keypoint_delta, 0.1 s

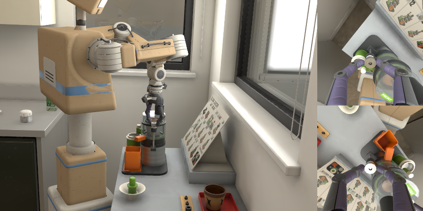R -1 511 1610, -1 100 0, -73 -1 68, 26, tips 0 -21 146, 0 22 147. L -7 511 1808, 0 100 0, 73 0 -68, 26, tips 0 22 146, 0 -21 147. Base. Camera 1525, 1 26 97, 100 -4 0

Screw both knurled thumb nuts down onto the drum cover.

R500500501520499513485500485t500495500i500503500 L500500501517501514483501485t500503500i500495500
